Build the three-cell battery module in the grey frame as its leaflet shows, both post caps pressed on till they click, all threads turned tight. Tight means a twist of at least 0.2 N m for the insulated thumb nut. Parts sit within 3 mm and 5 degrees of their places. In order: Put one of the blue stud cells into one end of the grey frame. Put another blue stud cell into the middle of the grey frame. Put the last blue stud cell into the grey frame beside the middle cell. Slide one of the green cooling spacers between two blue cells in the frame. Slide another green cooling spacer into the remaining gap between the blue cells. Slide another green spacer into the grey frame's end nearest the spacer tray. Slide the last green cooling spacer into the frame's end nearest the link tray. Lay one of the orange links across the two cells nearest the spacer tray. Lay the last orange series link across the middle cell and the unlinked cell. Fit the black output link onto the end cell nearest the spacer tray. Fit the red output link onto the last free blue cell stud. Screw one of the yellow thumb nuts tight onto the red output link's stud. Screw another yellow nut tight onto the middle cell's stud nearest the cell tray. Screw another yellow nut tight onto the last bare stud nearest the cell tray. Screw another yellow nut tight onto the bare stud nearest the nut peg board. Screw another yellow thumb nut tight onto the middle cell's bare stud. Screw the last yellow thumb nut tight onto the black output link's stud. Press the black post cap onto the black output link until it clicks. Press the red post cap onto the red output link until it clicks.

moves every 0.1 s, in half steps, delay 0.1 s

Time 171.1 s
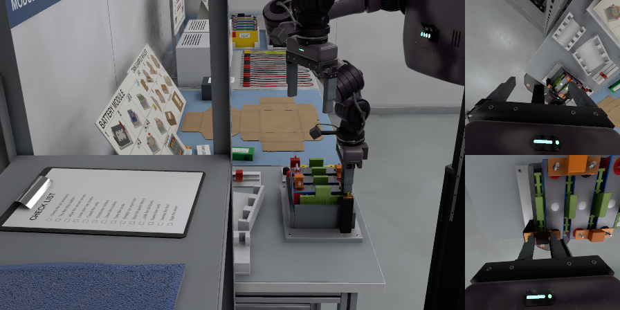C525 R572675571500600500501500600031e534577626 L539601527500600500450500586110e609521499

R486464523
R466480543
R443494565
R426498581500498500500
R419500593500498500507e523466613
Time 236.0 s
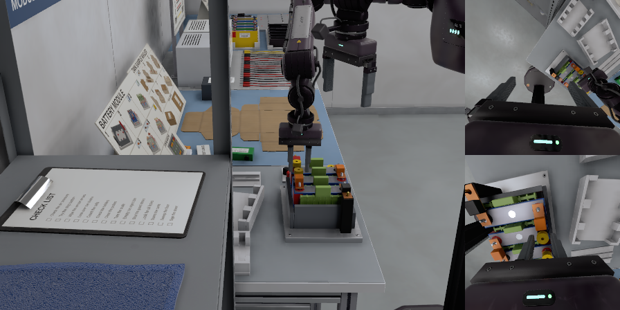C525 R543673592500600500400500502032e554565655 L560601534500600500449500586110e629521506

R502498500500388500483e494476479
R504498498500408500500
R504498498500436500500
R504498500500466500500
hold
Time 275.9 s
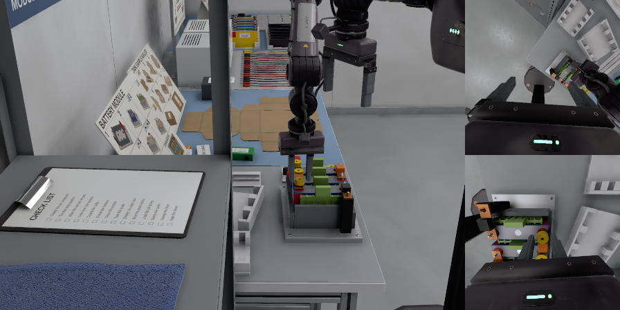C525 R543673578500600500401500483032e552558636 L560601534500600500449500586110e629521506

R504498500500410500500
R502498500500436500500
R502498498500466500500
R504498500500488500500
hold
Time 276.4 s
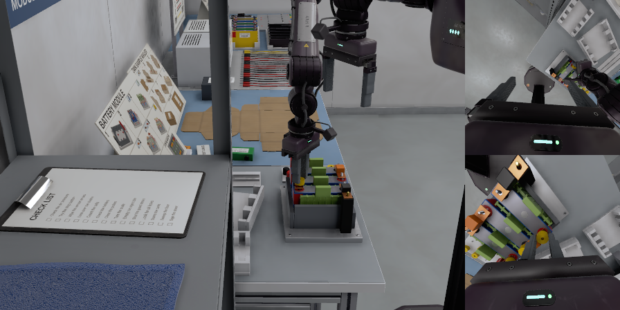C525 R543673578500600500438500422025e552557636 L560601534500600500449500586110e629521506

hold
hold
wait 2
R504498498500550500500
R504498498500600500500
R504498498500614500500
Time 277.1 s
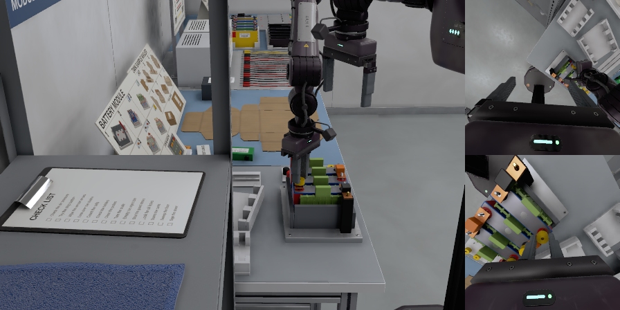C525 R543673578500600500427500432025e552558637 L560601534500600500449500586110e629521506

R504498498500614500500
R504498498500614500500
R504498498500616500500
R504498498500616500500
R504498498500614500500
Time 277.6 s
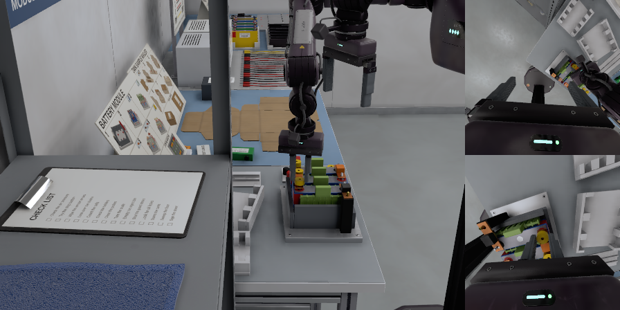C525 R543673578500600500406500535025e552566641 L560601534500600500449500586110e629521506

R504498498500614500500
R504498498500616500500
R504498498500616500500e504518502
R504498498500614500500
R504498498500614500500
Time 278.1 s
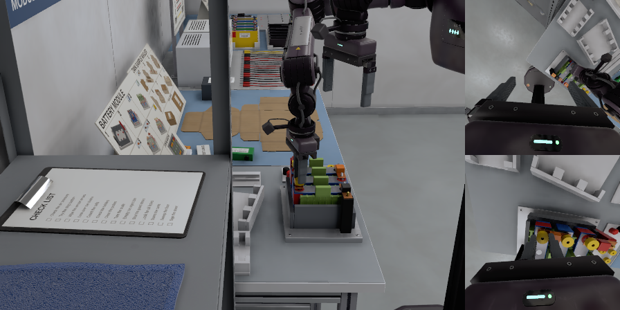C525 R542673578500600500490500599025e553573644 L560601534500600500449500586110e629521506

R504498498500614500500
R504498498500616500500
R504498498500616500500e504518498
R504498498500614500500
R504498498500614500500e502512496
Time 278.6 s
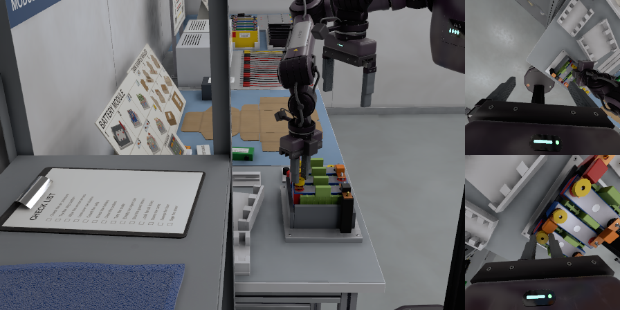C525 R542673578500600500585500553025e555579646 L560601534500600500449500586110e629521506

R504498498500616500500e500502496
R504498498500616500500e499500492
R504498498500616500500e499498492
R504498498500610500510
R504498498500590500507e499500492
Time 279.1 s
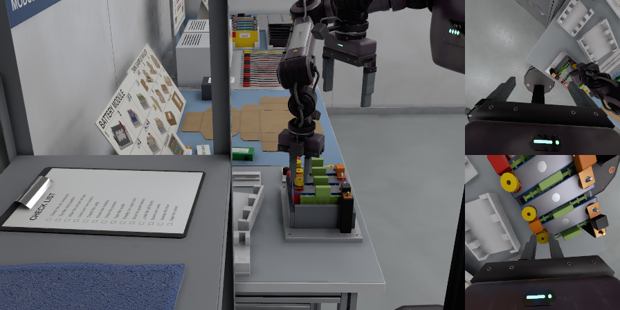C525 R542673578500600500585500448025e555580646 L560601534500600500449500586110e629521506

R504498498500558500500e495488489
R504498498500486500500
R504496498500416500500
R502496500500388500500
R502498500500386500500e493478487
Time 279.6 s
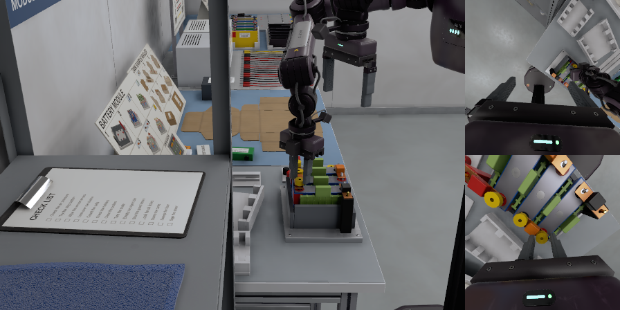C525 R543673578500600500584500446032e554577645 L560601534500600500449500586110e629521506

R502498500500386502500
R504498500500384500500
R504498500500384500500
R502498500500384500500
R502498500500386500500
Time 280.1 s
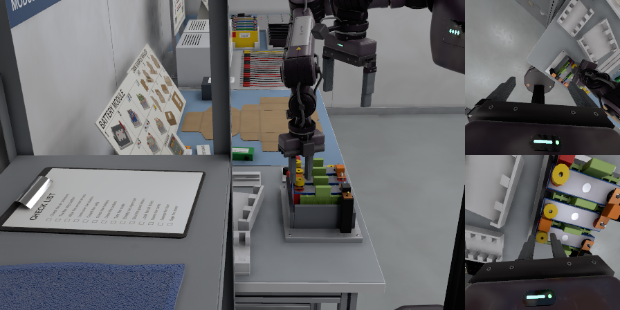C525 R543673578500600500591500541032e553572644 L560601534500600500449500586110e629521506

R502498500500386500500
R502498500500384500500
R504498500500386500500e497474486
R504498498498386500500
R502496498498384500500
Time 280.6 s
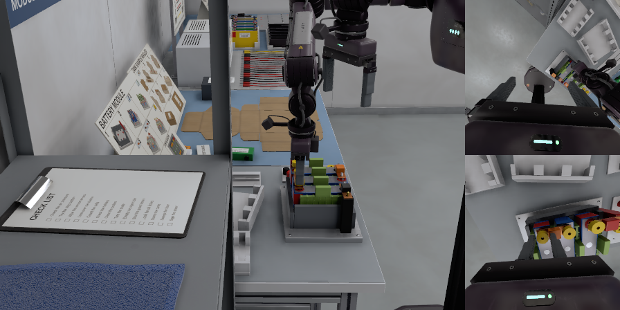C525 R543673578501600500504500600032e552566641 L560601534500600500449500586110e629521506

R504498500500384502500
R504498500500386502500e496474476
R502498500500384500500
R502496500500384500500
R504498500500386500500e499494490
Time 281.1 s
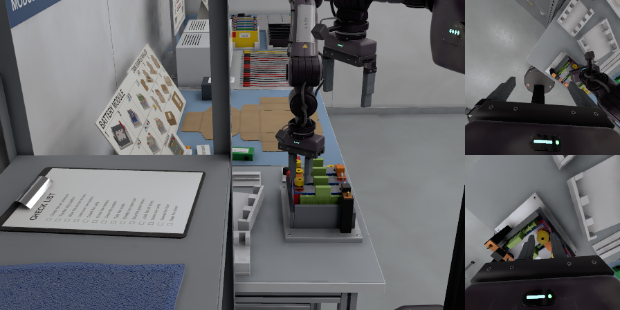C525 R543673578500600500407500537032e552557636 L560601534500600500449500586110e629521506

R504498500500386500500e500508496
R502500500500386500500e501506492
R502500500500390500483e498506496
R504498500500408500500
R504498500500434500500
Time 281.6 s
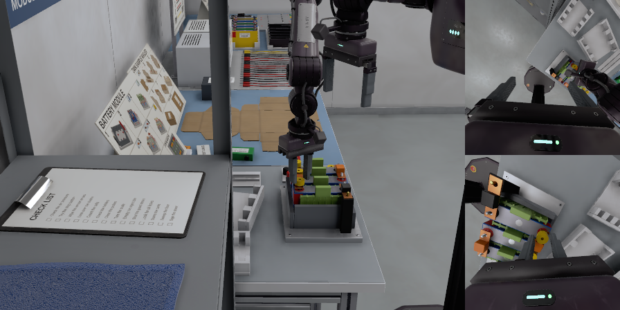C525 R543673578500600500423500437032e552558636 L560601534500600500449500586110e629521506

R502498498500466500500
hold
hold
hold
hold
R504498500500548500500
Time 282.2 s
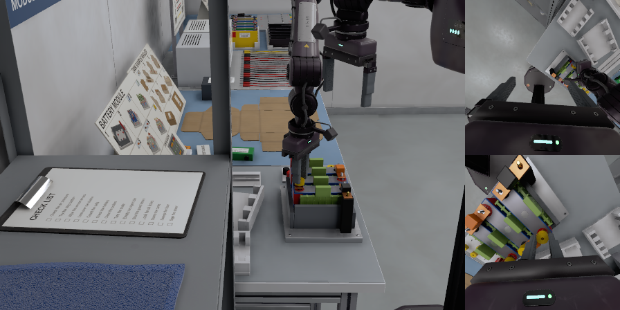C525 R543673578500600500438500421024e552557636 L560601534500600500449500586110e629521506

R504498500500598500500
R504498500500614500500
R504498498500614500500
R504498498500614500500
R504498498500616500500
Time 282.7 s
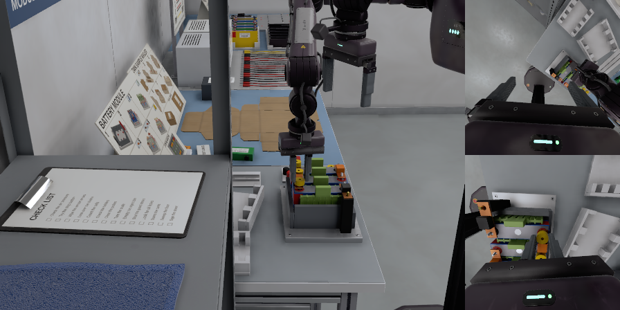C525 R543673578500600500401500513024e552564640 L560601534500600500449500586110e629521506

R504498498500616500500
R504498498500614500500
R504498498500614500500
R504498498500616500500e504520504
R504498498500616500500
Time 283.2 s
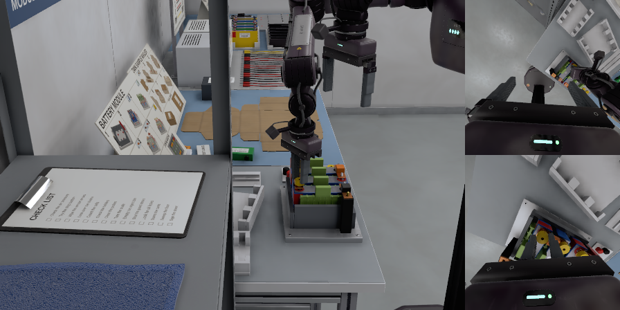C525 R542673578500600500468500595024e553571644 L560601534500600500449500586110e629521506

R504498498500614500500
R504498498500614500500
R504498498500616500500e504518500
R504498498500616500500
R504498498500614500500
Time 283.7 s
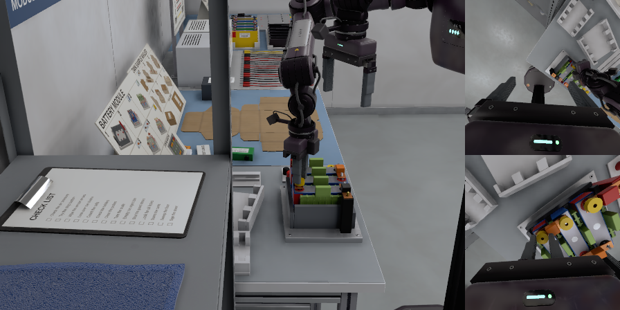C525 R542673578500600500562500578024e554576646 L560601534500600500449500586110e629521506

R504498498500616500500
R504498498500616500500e504514498
R504498498500614500500e499498494
R504498498500614500500
R504498498500614500500e500502496
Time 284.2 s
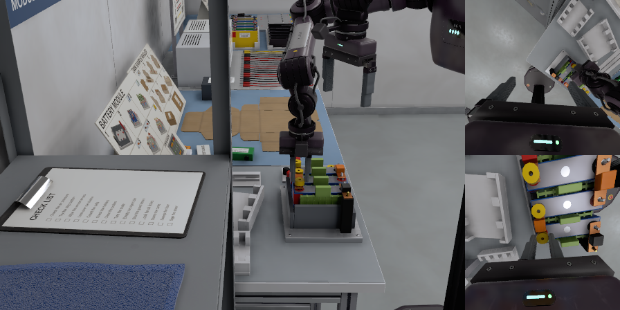C525 R542673578500600500598500479024e555580646 L560601534500600500449500586110e629521506

R504498498500612500510e499496494
R504498498500592500508
R504498500500558500500
R504498500500486500500e495482493
R504496500500418500500
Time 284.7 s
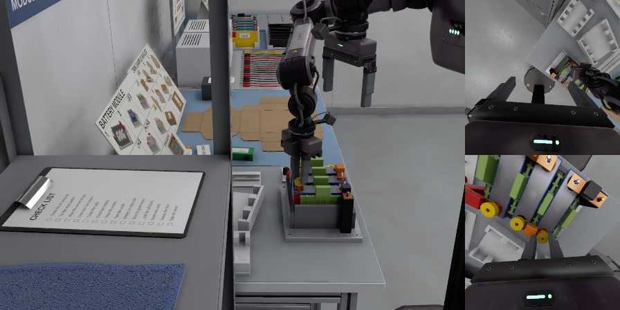C525 R542673578500600500557500418027e555581646 L560601534500600500449500586110e629521506

R502496500500390500500
R504498500500384500500e493478487
R502498498500384500500
R502498498500384500500
R502498500500386500500
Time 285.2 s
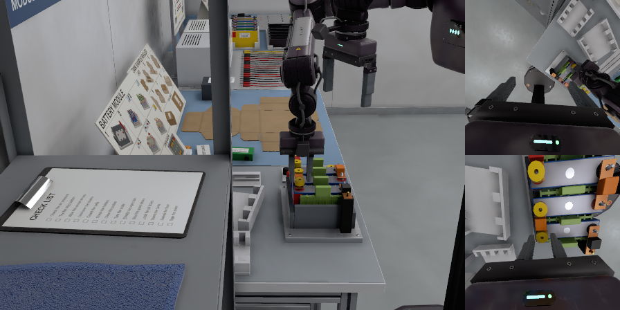C525 R543673578500600500600500509032e553574644 L560601534500600500449500586110e629521506

R504498500500386500500
R504498500500384500500
R504498500500384500500
R502496500500386500500
R502496500500384500500e496474482
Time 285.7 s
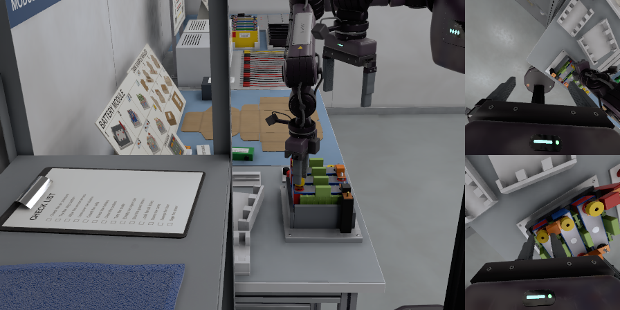C525 R543673578500600500536500593032e553569643 L560601534500600500449500586110e629521506

R504498500500384500500
R504498498500384500500
R502498498500386500500e500474480
R502498500498386500500
R502498500498386500500
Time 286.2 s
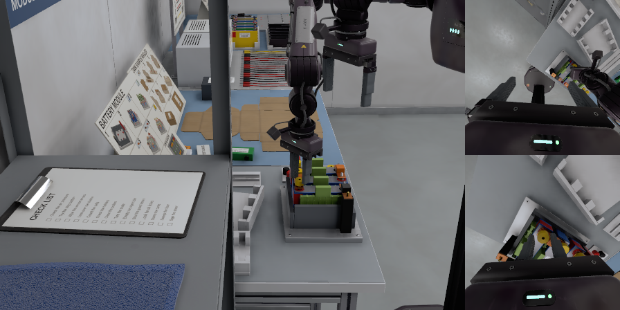C525 R542673578500600500425500566032e552560638 L560601534500600500449500586110e629521506

R504500500500384500500e498486484
R502498498500384502500e499496490
R504498500500384500500e499500494
R504498500500386500500e499500494
R504500500500390500483e498506496
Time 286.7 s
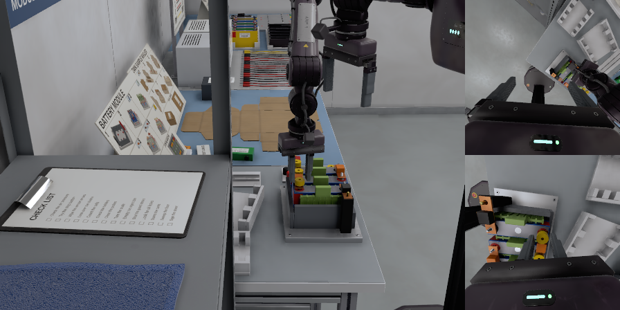C525 R543673578500600500408500462032e552558636 L560601534500600500449500586110e629521506

R502500500500410500500
R502498500500436500500
R502498498500466500500
hold
R502498498500498500500
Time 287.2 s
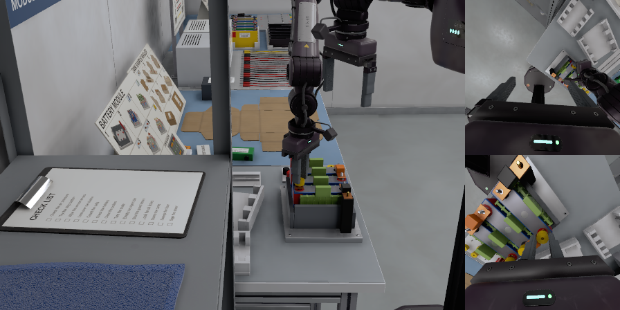C525 R543673578500600500438500421025e552557636 L560601534500600500449500586110e629521506

hold
hold
hold
R502498498500548500500
R504498498500596500500
R504498498500610500500
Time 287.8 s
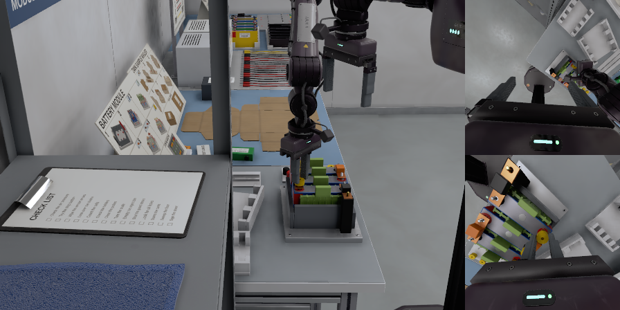C525 R543673578500600500415500447025e552559637 L560601534500600500449500586110e629521506

R504498498500612500500
R504498498500614500500
R504498498500612500500
R504498498500610500500
R504498498500612500500
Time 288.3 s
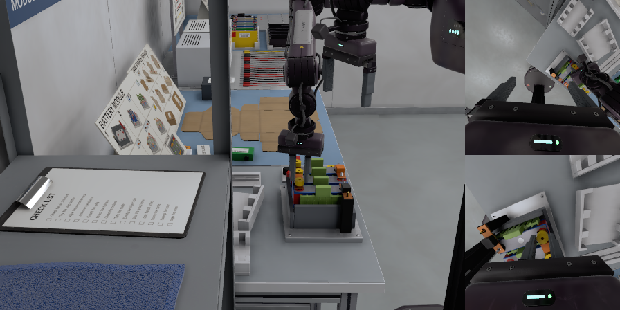C525 R542673578500600500409500541025e552566641 L560601534500600500449500586110e629521506

R504498498500612500500e502520500
R504498498500612500500
R504498498500610500500
R504498498500610500500
R504498498500612500500
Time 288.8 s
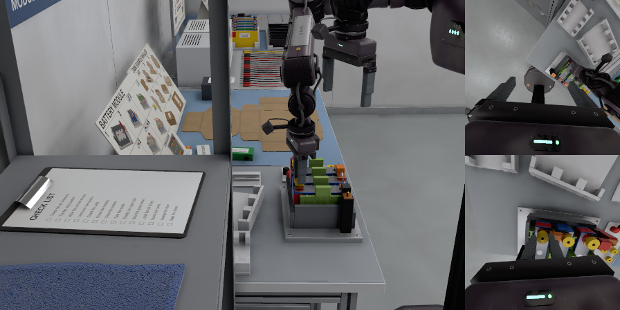C525 R542673578500600500492500600025e553572644 L560601534500600500449500586110e629521506

R504498498500612500500
R504498498500612500500e504518498
R504498496500612500500
R504500496500612500500
R504500496500612500500
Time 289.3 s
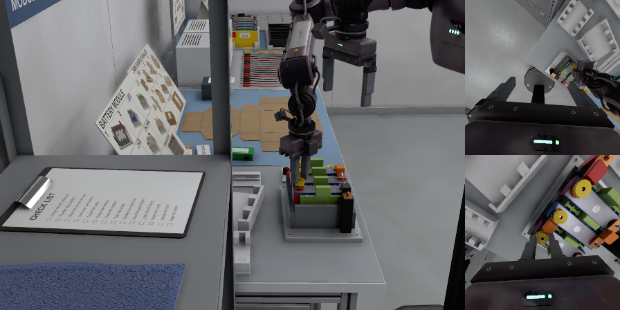C525 R542673579500600500589500545025e555579646 L560601534500600500449500586110e629521506

R504500496500612500500e502510496
R504500496498612500500e499498494
R504500496498610500500
R504500496498610500500e499498494
R504500496500612500500
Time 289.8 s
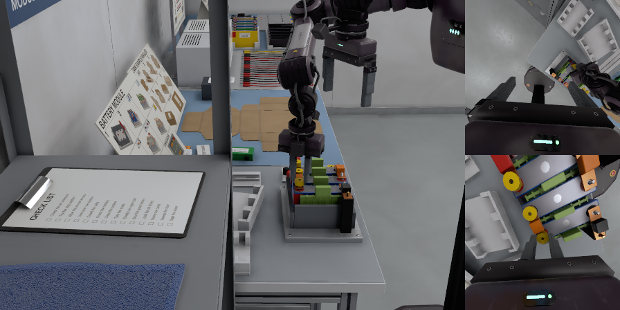C525 R543673578499600500582501443025e555580646 L560601534500600500449500586110e629521506

R504500496500608500510
R504500498498588500507
R502498498498556500500
R504498498498494500500e497492494
R504496496498436500500e489470489
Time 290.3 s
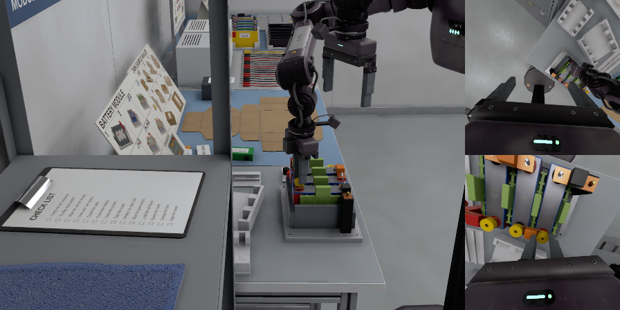C525 R543673578500600500532500405027e556583647 L560601534500600500449500586110e629521506

R502496500500410500500
R502496500500404500500e493476489
R504498500500406500500
R504498500500408502500
R504500500500406500500
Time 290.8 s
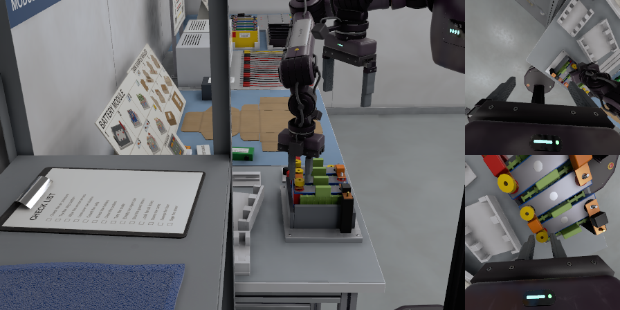C525 R543673578500600500592500462032e554576645 L560601534500600500449500586110e629521506

R502498500500410500500e495482487
R502498500500426500500
R502498500500448500500
R504504498500472500500
R504508500
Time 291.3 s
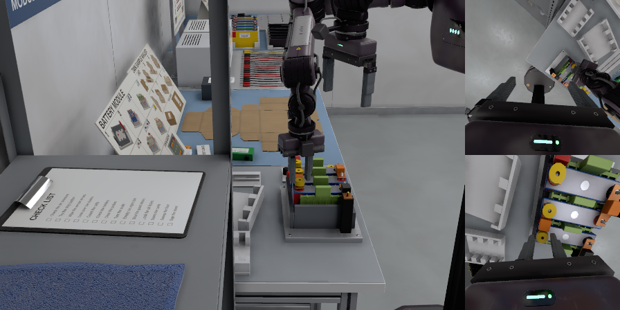C525 R543673578500600500596500528032e553572644 L560601534500600500449500586110e629521506

R502510502
R502506500500502502483
hold
R504500498500500500500
hold
hold
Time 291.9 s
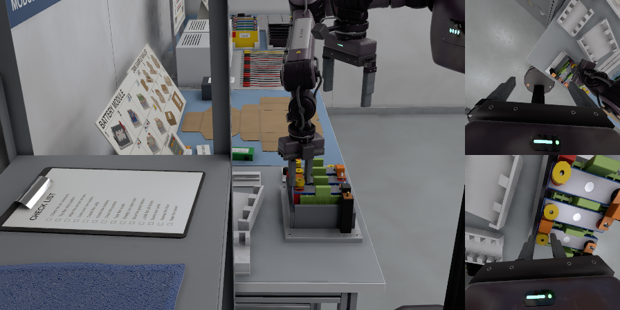C525 R543676578500600500595500530032e553573643 L560601534500600500449500586110e629521506

hold
hold
hold
hold
hold
R504498500500504500500
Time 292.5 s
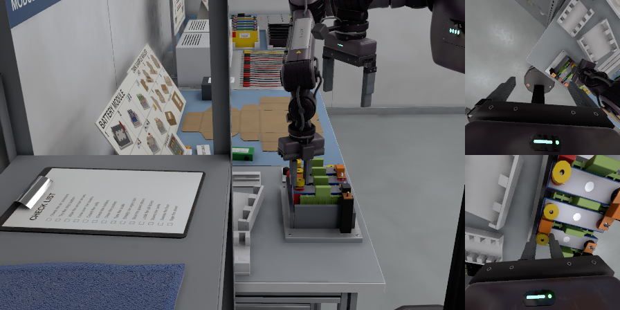C525 R543676578500600500595500530025e553573643 L560601534500600500449500586110e629521506

R504498500500524500500
R504498500500542500500
R504498500500546500500
R504498500500538500500
R504498500500528500500
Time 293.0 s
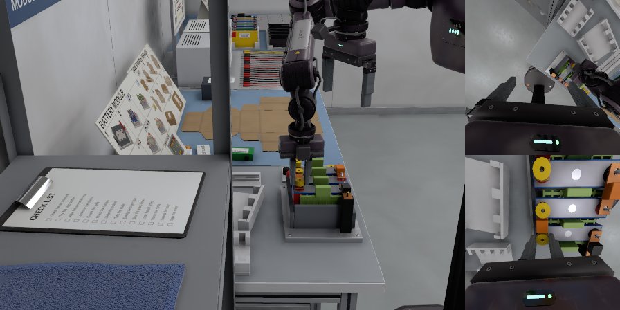C525 R542676578500600500600500501025e554575644 L560601534500600500449500586110e629521506

R504498500500518500500
R504498500500508500500
hold
hold
R504498500500520500500
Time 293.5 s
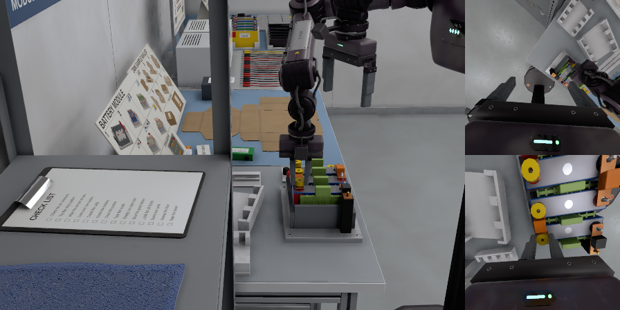C525 R542676578500600500600500491024e554576645 L560601534500600500449500586110e629521506

R504498500500538500500
R504498500500538500500
R504498500500528500500
hold
R504498498500506500500
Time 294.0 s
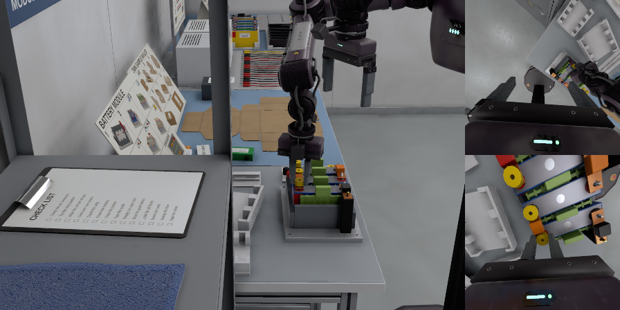C525 R542676578500600500594500466024e554577645 L560601534500600500449500586110e629521506

hold
hold
R504498500500502500510
R504498500500502500508
hold
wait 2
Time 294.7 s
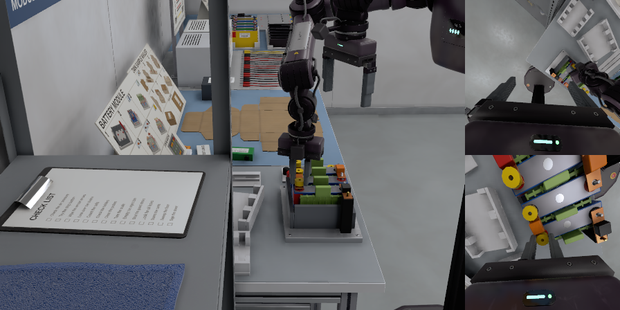C525 R543676578500600500594500465034e555578646 L560601534500600500449500586110e629521506

hold
R502496498
R502488498
R504478500502498500500
R505474507502492500500
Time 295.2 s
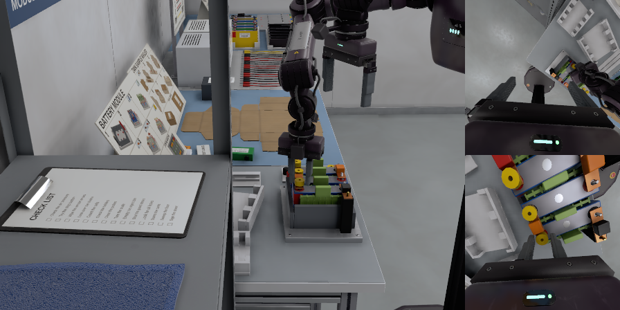C525 R543674578500600500593500464032e554577646 L560601534500600500449500586110e629521506

R507474513500482500500
R513482527500458500500
R520494546500434500500
R522498560500416500500
R526498567500406500500e509474555
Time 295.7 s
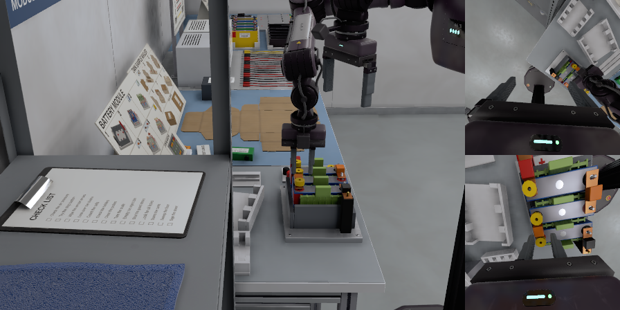C525 R545670584500600500600500496032e555574652 L560601534500600500449500586110e629521506

R529498569500400500500
R529498569500398500500
R527500569500398500500
R527500569500398500500
R527498571500398500500
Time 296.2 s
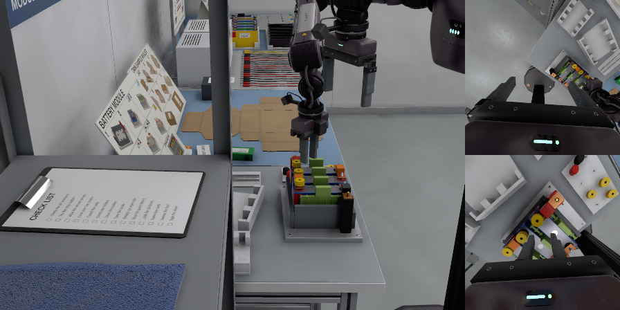C525 R552670604500600500561500579032e560568670 L560601534500600500449500586110e629521506

R529498571500398500500
R529498569500398500500e537482556
R527500569500398500500
R527512569500398500500
R529528571500398500500
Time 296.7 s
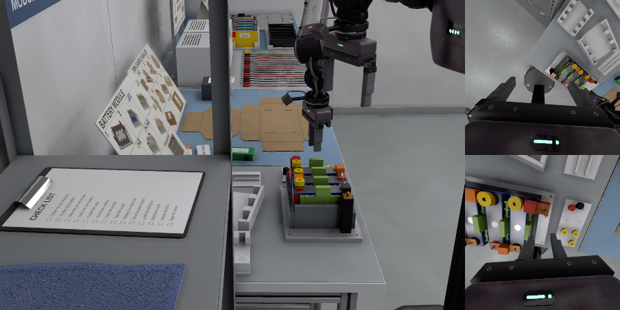C525 R559670626500600500459500591032e573564690 L560601534500600500449500586110e629521506

R528552567500400500500
R526568563500408500500
R519566550500428500500
R513552533500448500500
R508530517500470502500
